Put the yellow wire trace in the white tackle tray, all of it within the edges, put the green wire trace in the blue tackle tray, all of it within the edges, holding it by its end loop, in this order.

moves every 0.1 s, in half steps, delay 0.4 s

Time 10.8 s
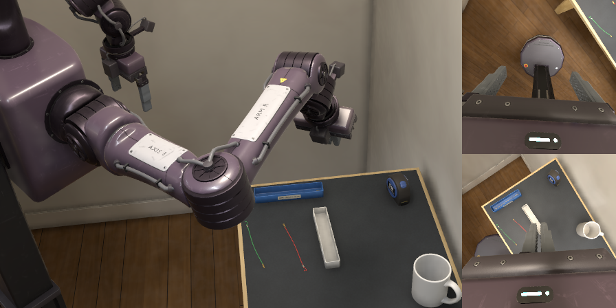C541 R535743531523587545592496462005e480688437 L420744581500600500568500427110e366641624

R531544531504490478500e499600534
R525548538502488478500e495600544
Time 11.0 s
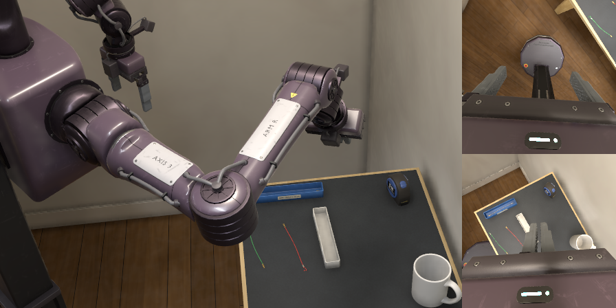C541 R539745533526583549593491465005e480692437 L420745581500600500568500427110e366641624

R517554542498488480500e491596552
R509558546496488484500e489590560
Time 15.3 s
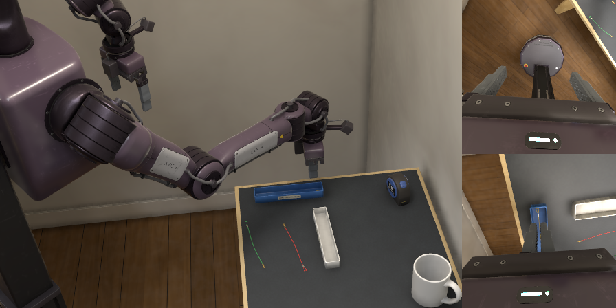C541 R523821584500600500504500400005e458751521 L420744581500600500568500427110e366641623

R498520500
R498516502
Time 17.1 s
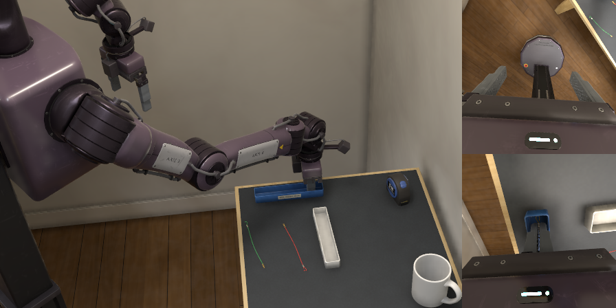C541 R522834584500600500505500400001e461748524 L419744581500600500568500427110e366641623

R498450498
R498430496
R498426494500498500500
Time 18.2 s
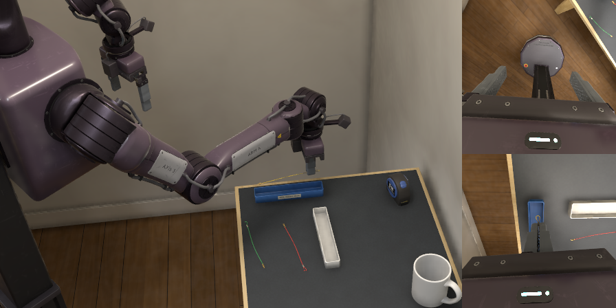C541 R522813582500600500524500403001e457753518 L420745581500600500568500427110e366641623

R503498470500436500500
R503500470500438502500
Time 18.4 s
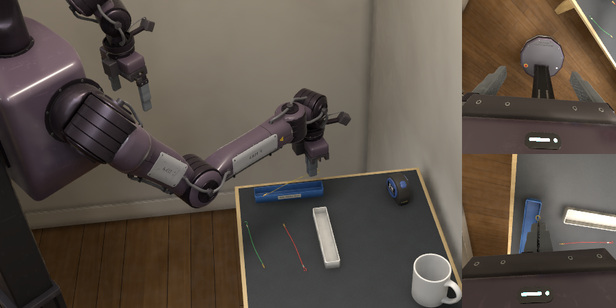C541 R523813580500600500540500408001e457754517 L420745581500600500568500427110e366641623

R505498468500436502500
R505498468500436500500
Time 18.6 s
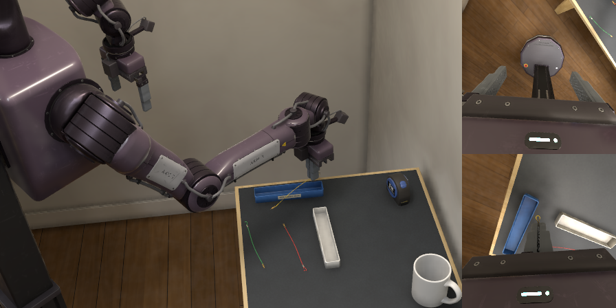C541 R523813576500600500561500421001e457755515 L420744581500600500568500427110e366641623

R503498470500438500500
R501498474500444500500
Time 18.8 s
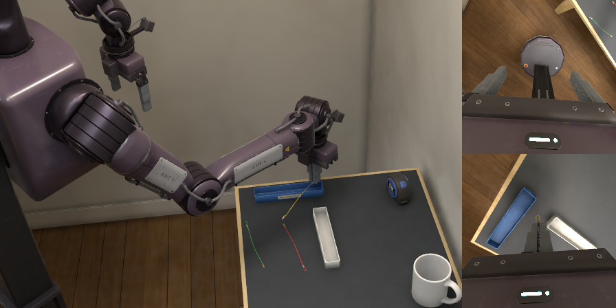C541 R524813573500600500578500438001e457755513 L420744581500600500568500427110e366641623

R502498478500454500500
R502498484500468500500
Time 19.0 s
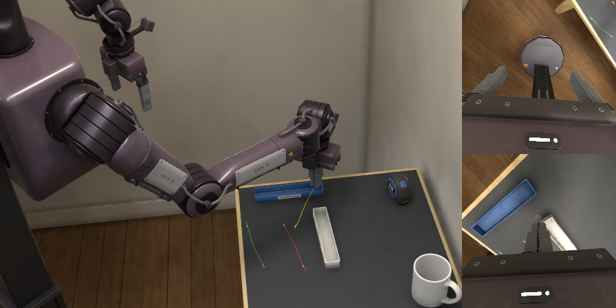C541 R525813569500600500593500464001e458756511 L420744581500600500568500427110e366641623

R500498490500480500500
R498498494
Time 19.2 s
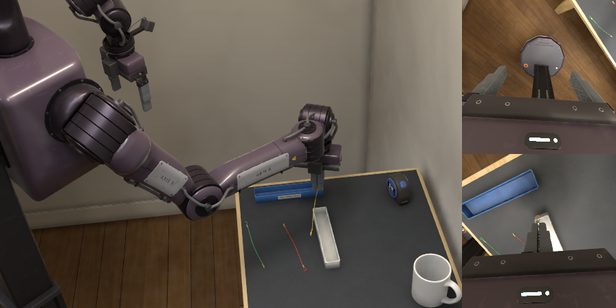C541 R526813566500600500598500482001e458756511 L420744581500600500568500427110e366641623

hold
R496498500500500500500
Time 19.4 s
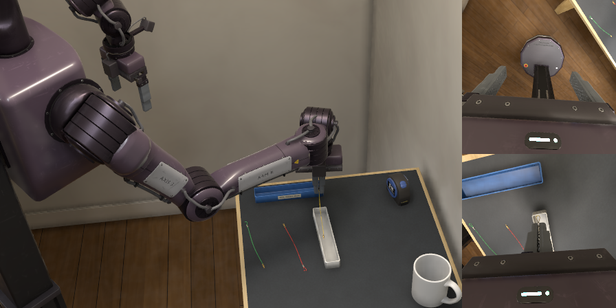C541 R526813564500600500600500500001e459756510 L420744581500600500568500427110e366641623

hold
hold
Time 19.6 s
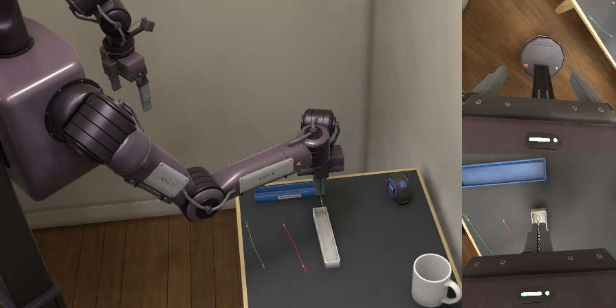C541 R526813563500600500600500508001e459756510 L420744581500600500568500427110e366641623

hold
hold
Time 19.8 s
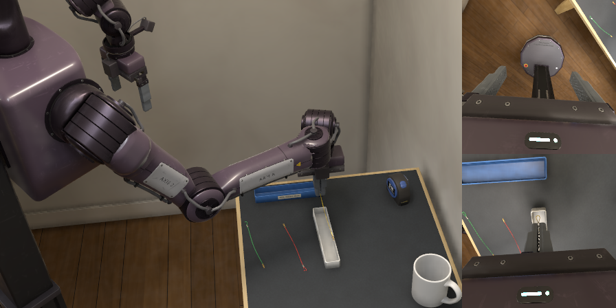C541 R526813562500600500600500509001e459756510 L420744581500600500568500427110e366641623

hold
hold
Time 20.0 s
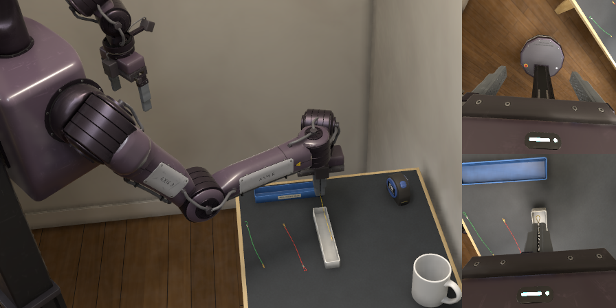C541 R526813563500600500600500509001e459756510 L420744581500600500568500427110e366641623

R498508496
R498520490
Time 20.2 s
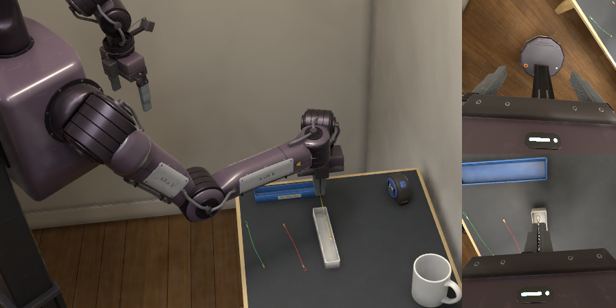C541 R526813563500600500600500509001e459756510 L420744581500600500568500427110e366641623

R498534478
R499544470
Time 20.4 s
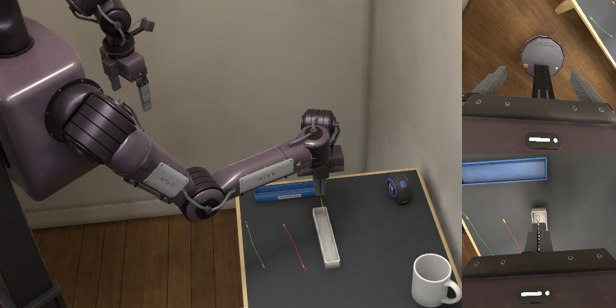C541 R526813563500600500600500509001e459756510 L420744581500600500568500427110e366641623

R500548476
R498544486
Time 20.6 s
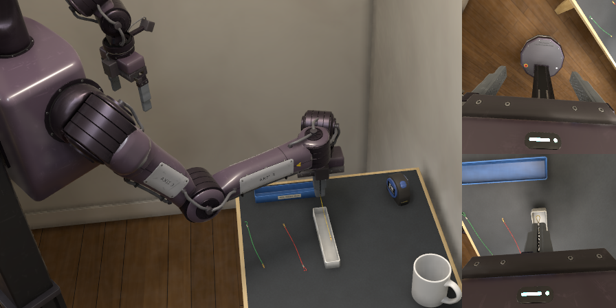C541 R526815562500600500600500509001e459756508 L420744581500600500568500427110e366641623

R498538494
R498530498
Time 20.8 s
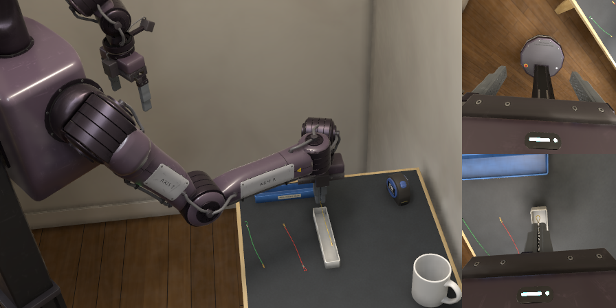C541 R526819560500600500600500509001e459756507 L420744581500600500568500427110e366641623

R498522500
R496518500
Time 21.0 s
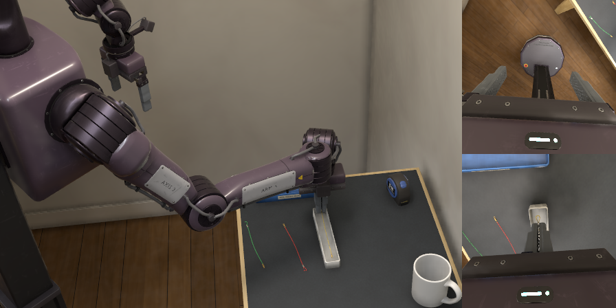C541 R526826557499600500600501509001e461756503 L420744581500600500568500427110e366641623

R498512498
R498506500
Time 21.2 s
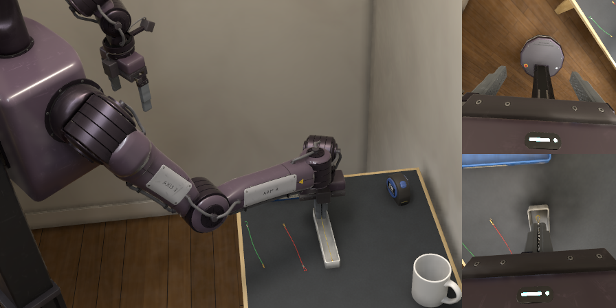C541 R526829557500600500600500509001e461756503 L420744581500600500568500427110e366641623

R498504500
R498502500500498500510
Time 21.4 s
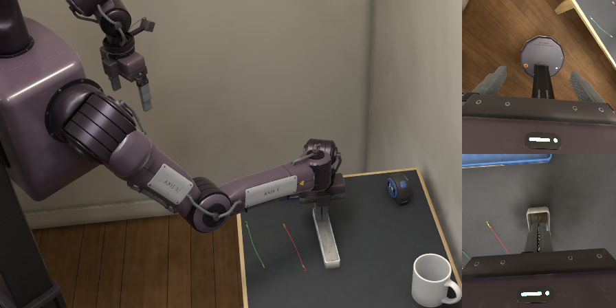C541 R526831557500600500600500509001e462756502 L420744581500600500568500427110e366641623

R498498500500500500507
hold
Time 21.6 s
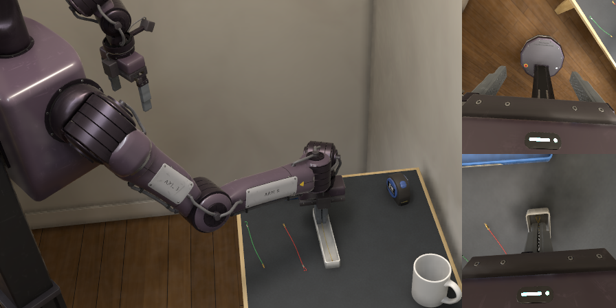C541 R526833557500600500600500509001e462756502 L420744581500600500568500427110e366641623

R496498500500500498500
R496498498
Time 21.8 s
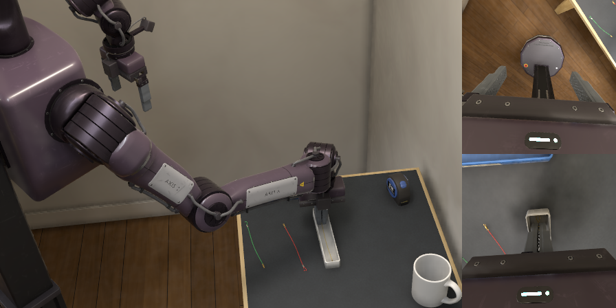C541 R526833557500600500600500509001e463756502 L420744581500600500568500427110e366641623

R498498498500500500497
hold
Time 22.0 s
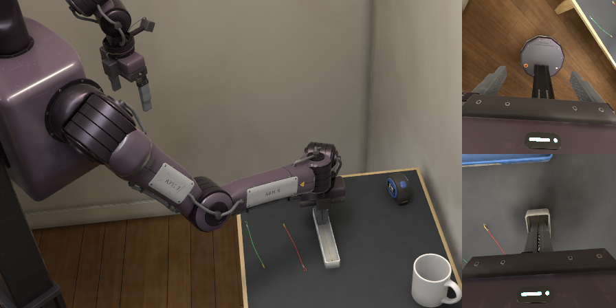C541 R527833557500600500600501509001e463755502 L420744581500600500568500427110e366641623

R498498500500500500506
hold
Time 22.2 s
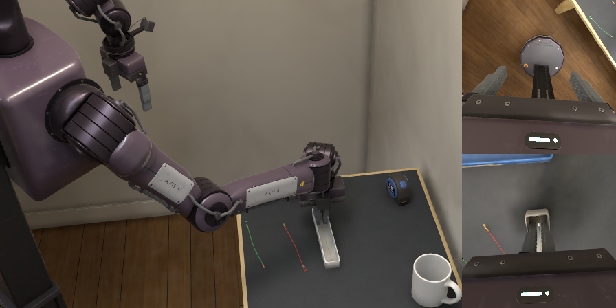C541 R526833557500600500600500509007e463756502 L420744581500600500568500427110e366641623

hold
hold
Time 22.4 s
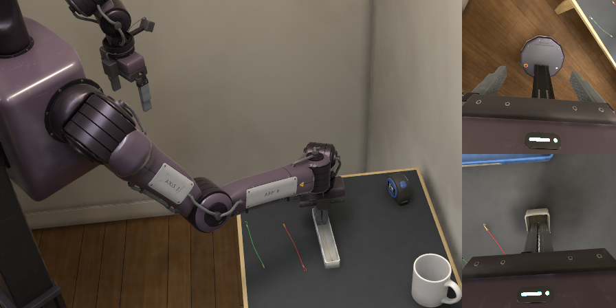C541 R526833557500600500600500509002e463756502 L420744581500600500568500427110e366641623

hold
hold
hold
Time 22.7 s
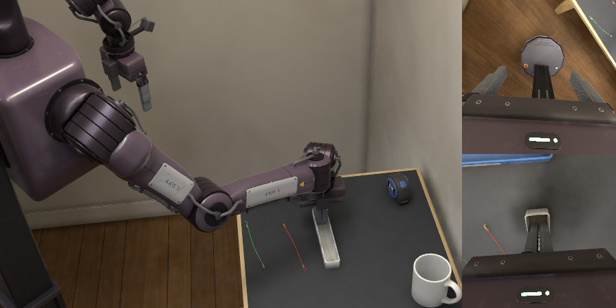C541 R526833557500600500600500509002e463755502 L420744581500600500568500427110e366641623

hold
R496494498
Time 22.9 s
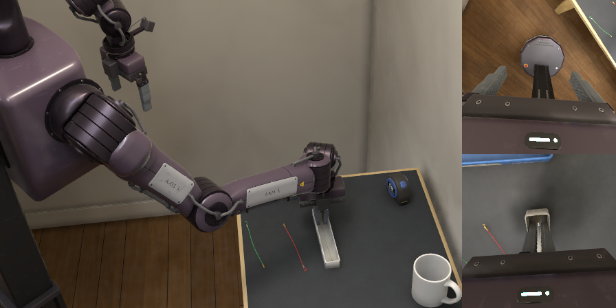C541 R526834557500600500600500509006e463755502 L420744581500600500568500427110e366641623

R496490500
R498484500
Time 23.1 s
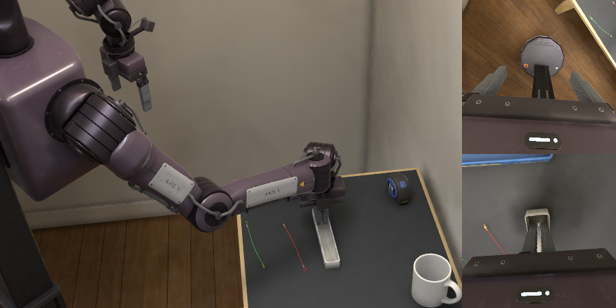C541 R526833557500600500600500509006e463755502 L420744581500600500568500427110e366641623

R498474498
R494458500
R490448500500498500508
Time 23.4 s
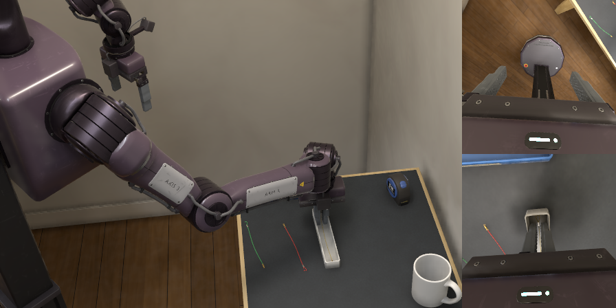C541 R526833557500600500600500509006e462756502 L420744581500600500568500427110e366641623

R476454500
R458470501500496500500
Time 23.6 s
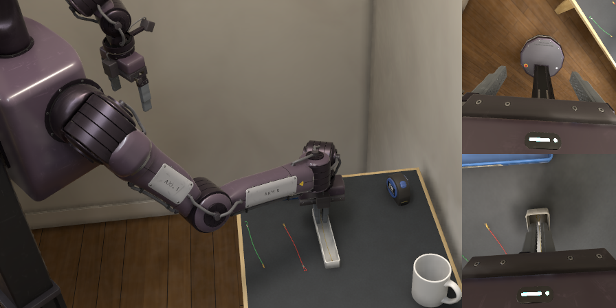C541 R526832557500600500600500509006e462756502 L420744581500600500568500427110e366641623

R434486501500494500500
R418494502500492500500
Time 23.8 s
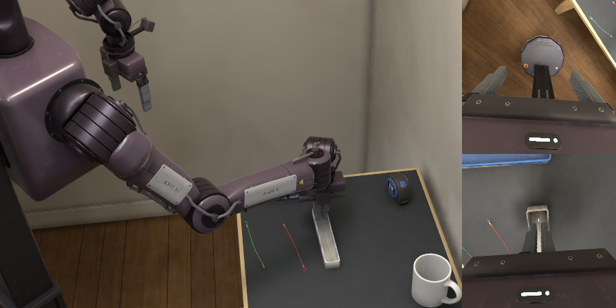C541 R526828557500600500600500509006e461756502 L420744581500600500568500427110e366641623

R406498504500490500500
R398500504498488500500
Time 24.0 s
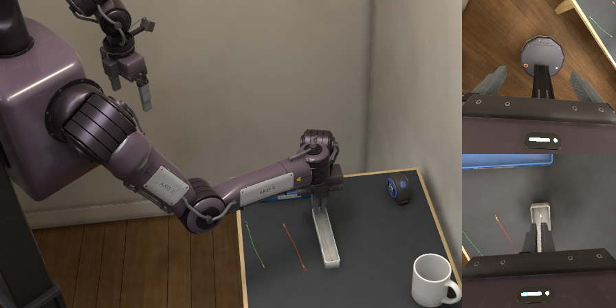C541 R523822557500600500599500510009e455759504 L420744581500600500568500427110e366641623

R396500504498488502500
R400500504500490502500
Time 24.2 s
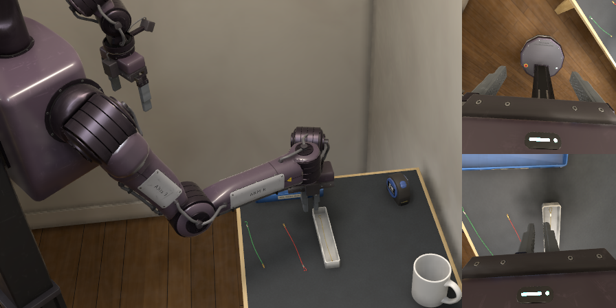C541 R515821558500600500599500513014e448762503 L420744581500600500568500427110e366641623

R412500504500492500500
R428500501500492500500
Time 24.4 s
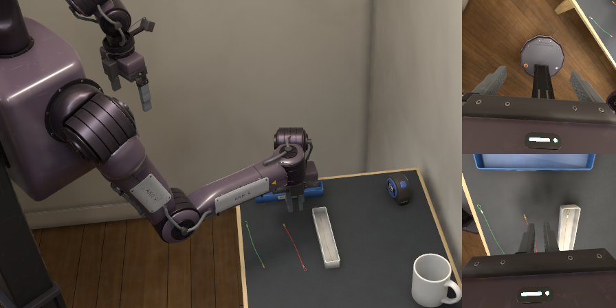C541 R508821558501600500599499516014e443763502 L420744581500600500568500427110e366641623

R450500501500494502500
R470500501
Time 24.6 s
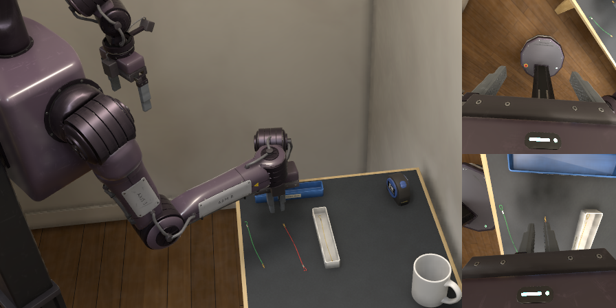C541 R496821558500600500598500521014e435765501 L419744581500600500568500427110e366641623

R484498500
hold
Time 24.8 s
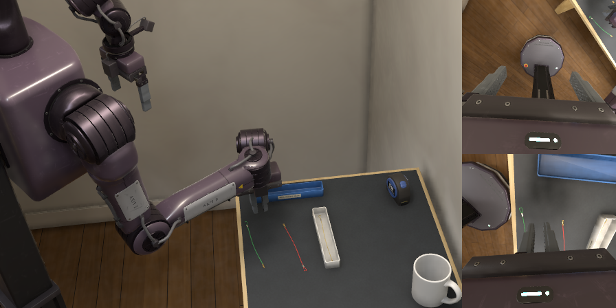C541 R487821559501600500597499524014e429766498 L419744581500600500568500427110e366641623

hold
R500500498
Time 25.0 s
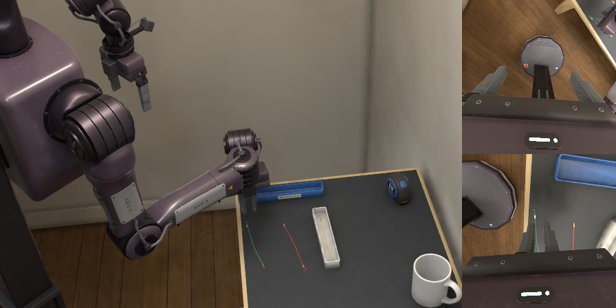C541 R480821559500600500597500526014e425767496 L419744581500600500568500427110e366641623

hold
R500508496
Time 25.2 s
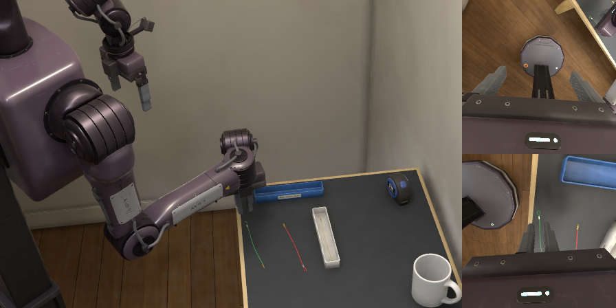C541 R479821559500600500597500526014e424767496 L419744581500600500568500427110e366641623

R500520494
R502532490
R502538486
